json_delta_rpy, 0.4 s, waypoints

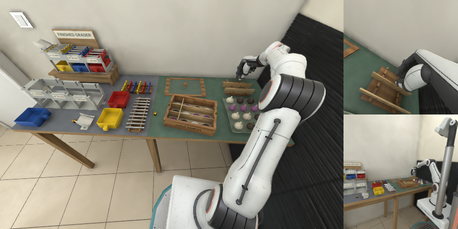R 845 -181 101, 13 1 -99, 99 7 13, 8, tips 21 52 177, 34 81 178, 9 81 178, -14 57 94, -30 55 84. Base. Camera 18 168 614, 63 10 -77, 16 -99 0

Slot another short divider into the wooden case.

{"arm": {"position": {"x": -11.1, "y": -0.3, "z": -30.1}, "rotation": {"roll": -0.2, "pitch": -0.8, "yaw": 0.2}, "thumb": {"thumb_x": 0.1, "thumb_y": 0.6, "thumb_z": 0.0}, "index": {"index_x": 0.0, "index_y": -0.7, "index_z": 0.0}, "middle": {"middle_x": 0.0, "middle_y": -0.7, "middle_z": 0.0}, "ring": {"ring_x": -0.1, "ring_y": 0.1, "ring_z": -0.4}, "little": {"little_x": 0.4, "little_y": 0.0, "little_z": -0.2}}}
